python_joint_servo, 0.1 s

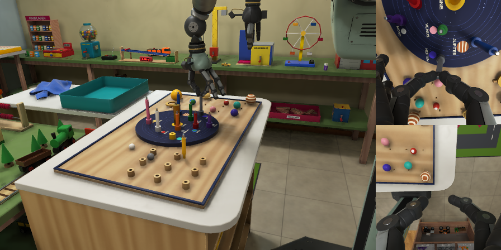R joints 141 66 -134 126 -83 17 -133, 407 -362 251, 0 0 -100, 10 -100 0, 31, tips 0 -25 145, 23 102 129, 0 23 146, -23 102 129. L joints 100 -13 -120 65 -66 27 -26, 529 -92 113, -8 2 -100, 96 -27 -8, 0, tips 0 10 144, 23 -82 143, 0 -8 145, -23 -83 143. Torso joints 760. Base. Camera 162 891 435, 36 -84 -40, -92 -38 -3
right.servo_j([2.455, 1.160, -2.337, 2.195, -1.440, 0.295, -2.314])
right.gripper.move(0.031)
right.move_thumb(0.000, -0.025, 0.145)
right.move_index(0.023, 0.102, 0.129)
right.move_middle(0.000, 0.023, 0.146)
right.move_ring(-0.023, 0.102, 0.129)
left.servo_j([1.753, -0.223, -2.102, 1.137, -1.147, 0.468, -0.458])
left.gripper.move(0.000)
left.move_thumb(0.000, 0.010, 0.144)
left.move_index(0.023, -0.082, 0.143)
left.move_middle(0.000, -0.008, 0.145)
left.move_ring(-0.023, -0.083, 0.143)
torso.move(0.760)
base.move(0.000, 0.000, 0.000)

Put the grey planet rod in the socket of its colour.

right.servo_j([2.454, 1.157, -2.336, 2.189, -1.440, 0.299, -2.318])
right.move_thumb(0.000, -0.025, 0.144)
left.servo_j([1.732, -0.230, -2.116, 1.127, -1.138, 0.462, -0.462])
left.move_thumb(0.000, 0.005, 0.143)
left.move_index(0.023, -0.087, 0.140)
left.move_middle(0.000, 0.000, 0.143)
left.move_ring(-0.023, -0.088, 0.140)
torso.move(0.759)
